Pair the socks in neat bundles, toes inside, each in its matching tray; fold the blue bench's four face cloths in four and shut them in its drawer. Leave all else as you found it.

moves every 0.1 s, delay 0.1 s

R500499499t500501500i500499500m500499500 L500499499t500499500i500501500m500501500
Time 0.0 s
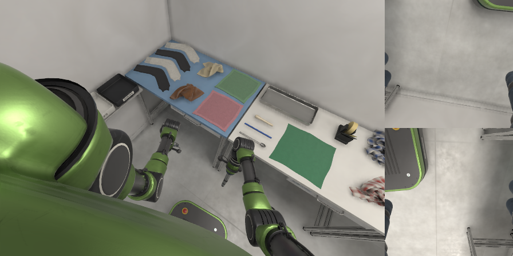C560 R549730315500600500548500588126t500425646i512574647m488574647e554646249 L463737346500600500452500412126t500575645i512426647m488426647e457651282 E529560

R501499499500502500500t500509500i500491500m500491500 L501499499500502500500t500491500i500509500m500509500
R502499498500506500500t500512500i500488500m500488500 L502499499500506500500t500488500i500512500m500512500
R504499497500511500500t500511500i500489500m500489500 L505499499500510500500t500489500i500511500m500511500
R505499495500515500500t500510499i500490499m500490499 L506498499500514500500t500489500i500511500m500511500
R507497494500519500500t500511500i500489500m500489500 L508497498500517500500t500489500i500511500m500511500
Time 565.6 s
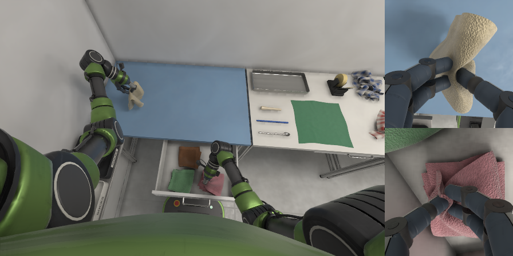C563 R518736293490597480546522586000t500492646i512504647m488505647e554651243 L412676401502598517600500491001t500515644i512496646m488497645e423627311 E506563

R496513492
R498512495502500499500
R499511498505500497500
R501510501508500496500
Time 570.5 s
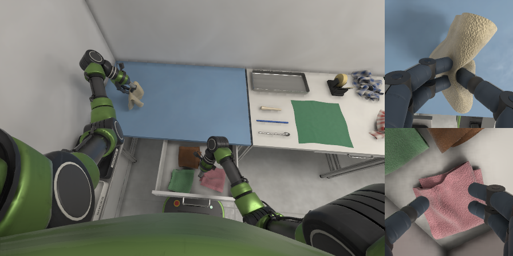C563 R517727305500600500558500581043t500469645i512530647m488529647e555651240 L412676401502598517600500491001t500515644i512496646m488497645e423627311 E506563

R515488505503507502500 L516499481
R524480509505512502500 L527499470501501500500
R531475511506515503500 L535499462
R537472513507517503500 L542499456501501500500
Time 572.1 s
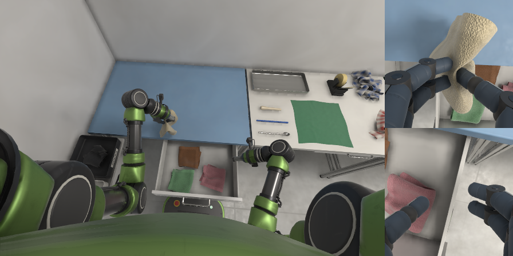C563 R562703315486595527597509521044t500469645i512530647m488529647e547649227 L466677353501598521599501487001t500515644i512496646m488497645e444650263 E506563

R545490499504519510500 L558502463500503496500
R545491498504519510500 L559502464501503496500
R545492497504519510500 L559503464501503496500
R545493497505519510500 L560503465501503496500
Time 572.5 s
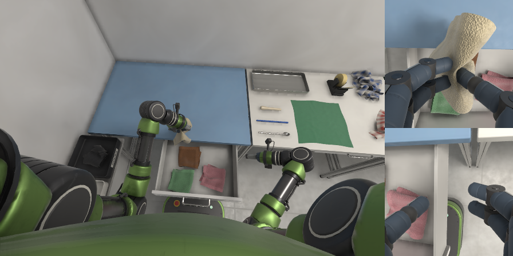C563 R577700315481592535598520500044t500469645i512530647m488529647e545650232 L485677341506598521599498484001t500515644i512496645m488497645e444651254 E506563

R544494497504518510500 L561504466500503496500
R541496496504517509500 L561505468500503496500
R538497496503516508500 L561505471500503496500
R531498496503513507500 L561506473500503496500
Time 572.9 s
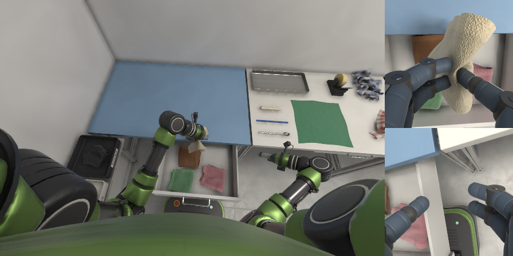C563 R591698315479588543593531482044t500469645i512530647m488529647e548650238 L505679331510597521598495481001t500515644i512496645m488497645e442651250 E506563

R524499497502510505500 L561507475500503495500
R514500497501506503500 L560508478500503495500
L560510481500503494500
R501499499 L559515483500504493500
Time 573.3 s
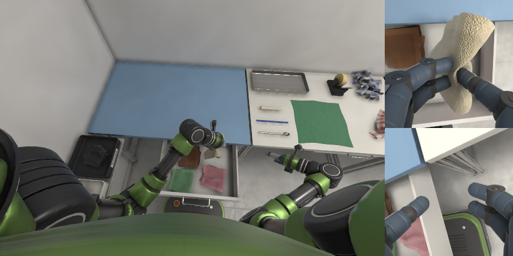C563 R598698314478585547589537473044t500469645i512530647m488529647e551651240 L525681323514597521597491478001t500515644i512496645m488497645e443651253 E506563

L558521485500504492500
L553525487500504491500
L547526490499504492500
L538523493499504493500
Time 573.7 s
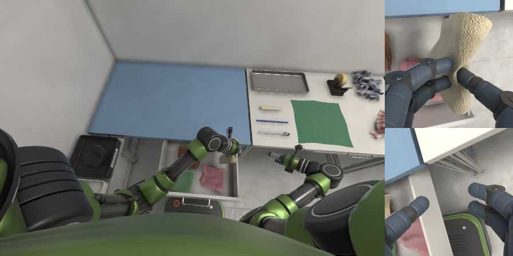C563 R599698314479585547589537473044t500469645i512530647m488529647e551651240 L544688318523595520595483474001t500515644i512496645m488497645e448650257 E506563

L529519495500503494500
L517511497
hold
L501501499
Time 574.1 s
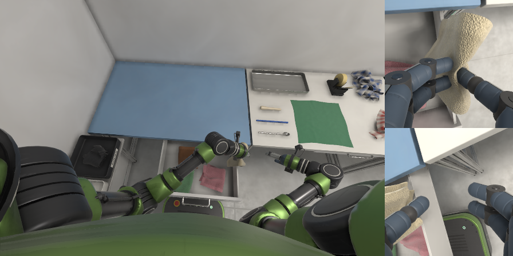C563 R599698314479585547589537473044t500469645i512530647m488529647e551651240 L554694316528594519593478471001t500515644i512496645m488497645e452650259 E506563

hold
hold
hold
hold
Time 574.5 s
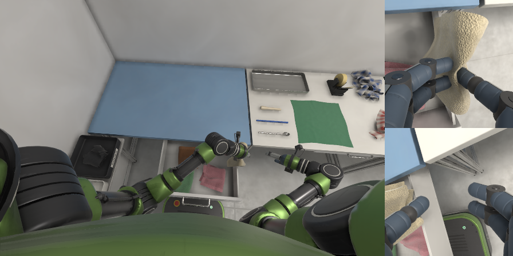C563 R599698314479585547589537473044t500469645i512530647m488529647e551651240 L554694316529594519593477471001t500515644i512496645m488497645e452650260 E506563

R498499499 L498500499
hold
hold
R498499500 L498499500
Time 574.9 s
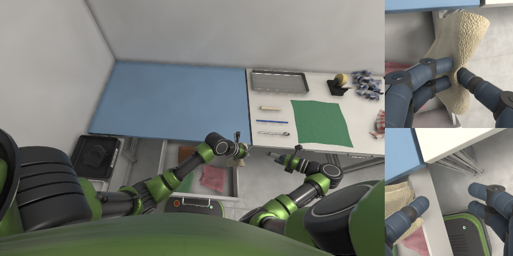C563 R598698314479585547589537473044t500469645i512530647m488529647e551651240 L554695316529594519593477471001t500515644i512496645m488497645e452650259 E506563

hold
hold
R499499499 L499499499
hold
hold
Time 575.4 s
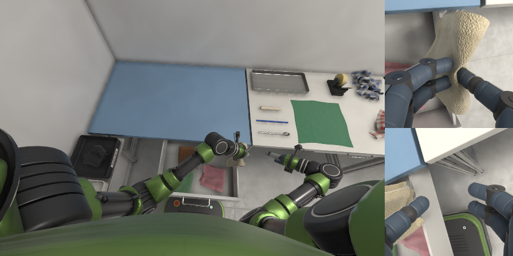C563 R598698314479585547589537473044t500469645i512530647m488529647e551651240 L554695317529594519593477471001t500515644i512496645m488497645e452650259 E506563

hold
hold
hold
hold
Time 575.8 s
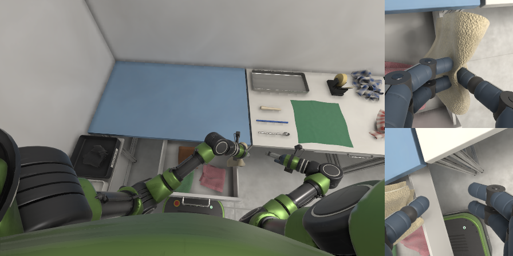C563 R598698314479585547589537473044t500469645i512530647m488529647e551651240 L554695317529594519593477471001t500515644i512496645m488497645e452650259 E506563

hold
hold
R511498498500503499500 L511500498499501497500
R523496497500505498500 L522500496498502494500
R533494496499507497500 L530501495498502492500
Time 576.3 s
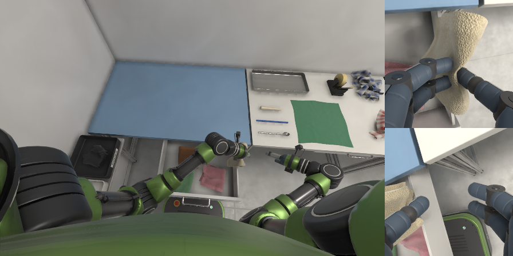C563 R600698314480586548588537471044t500469645i512530647m488529647e551651240 L555695316530593518592476471001t500515644i512496645m488497645e452650260 E506563

R536494496499507496500 L531501495498503491500
R537494495498508496500 L527502495498503491500
R534494495499508496500 L524504496498503491500
R524495496499506497500 L520510495498503491500
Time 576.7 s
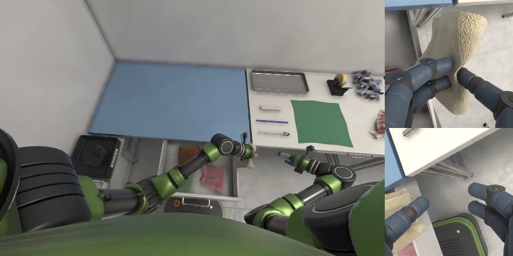C563 R612696312487587548587533464044t500469645i512530647m488529647e555651243 L565695315539591515589467469001t500515644i512497645m488497645e456649262 E506563

R512497498 L517517495499504490500
L513525496499504490500
L508530498499504490500
L496532500500504490500
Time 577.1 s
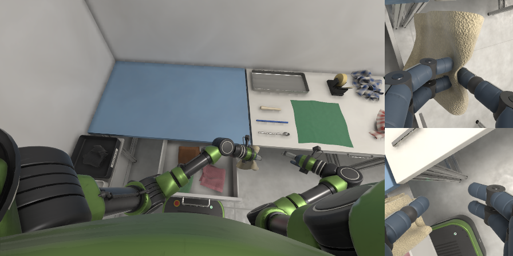C563 R617696312490587548586531460044t500469645i512530647m488529647e558651244 L572701314549586511584457466001t500515644i512497645m488498644e459649264 E506563

L483530502500504490500m500520489
L468528503501504491500
L458526504501504491500
L454524505502503492500
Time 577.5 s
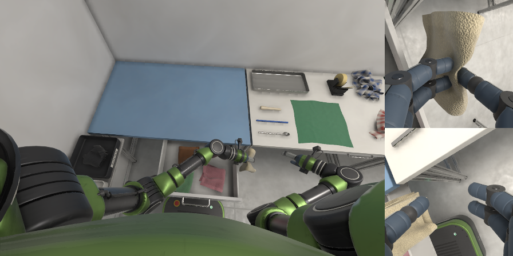C563 R617696312491587548586531460044t500469645i512530647m488529647e558651244 L566711314558581509577449462001t500515644i512497645m488498644e457649264 E506563

L454523506503503493500
L455522506504502494500
L455523506505502494500
L455526507505502495500
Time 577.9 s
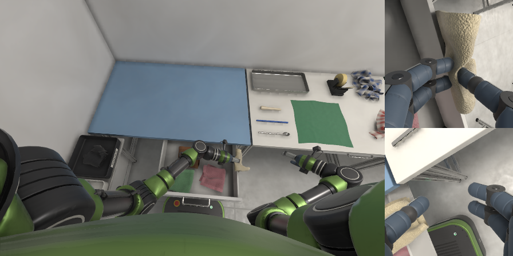C563 R617696312491587548586531460044t500469645i512530647m488529647e558651244 L552719317565576510571444458001t500515644i512497645m488498644e451650261 E506563

L456529507506501496500
L457531508506501497500
L459532508506501498500
L461530508505500499500
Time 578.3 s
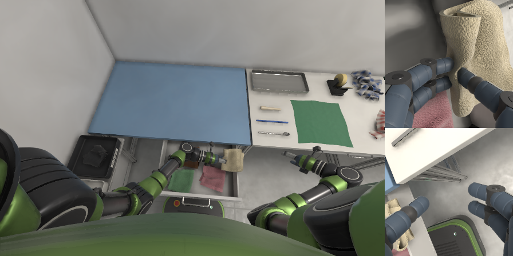C563 R617696312491587548586531460044t500469645i512530647m488529647e558651244 L538729319569572513568443453001t500515644i512497645m488498644e448650260 E506563

L464527508504500500500
L467524507503500500500
L470521507503500500500
L474517506502500501500
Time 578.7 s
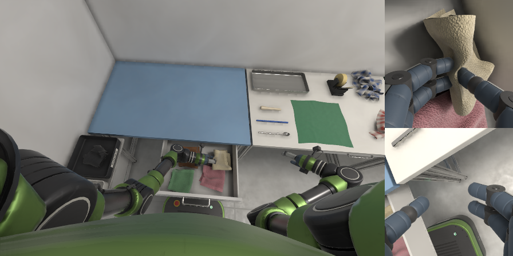C563 R617696312491587548586531460044t500469645i512530647m488529647e558651244 L526737322569570516567445451000t500515644i512497645m488498644e449650263 E506563

L477513505
L481510503501499502500
L485508503
L490505502
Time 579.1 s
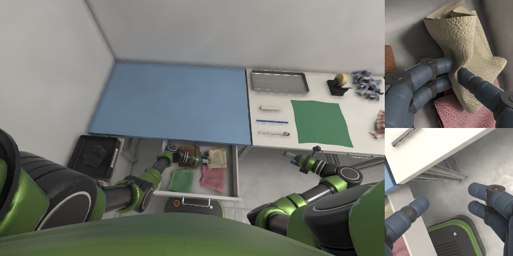C563 R617696312491587548586531460044t500469645i512530647m488529647e558651244 L519742324568571518568446450000t500515644i512497645m488498644e449650267 E506563

L495502501
hold
hold
hold
